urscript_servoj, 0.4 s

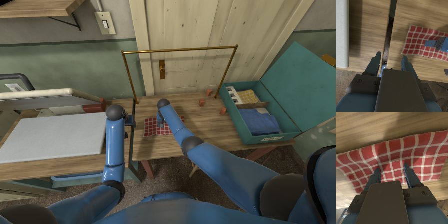R joints -19 36 51 0 -86 21, 604 -33 20, 0 -1 -100, -4 -100 1, 66. L joints -5 11 113 -1 -107 4, 535 183 161, 30 -1 -95, 0 -100 0, 59. Torso joints 711. Base. Head -6 53. Camera 105 -7 829, 60 -6 -79, -10 -100 0
servoj([-0.3371, 0.6198, 0.8837, -0.0050, -1.5056, 0.3752]) # right
rq_move(76) # right
servoj([-0.0810, 0.1918, 1.9763, -0.0195, -1.8634, 0.0687]) # left
rq_move(96) # left
set_torso([0.711])
set_base([0.000, 0.000, 0.0000])
set_head([-0.0986, 0.9181])

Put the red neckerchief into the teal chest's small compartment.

servoj([-0.3365, 0.6234, 0.8612, -0.0049, -1.4864, 0.3746]) # right
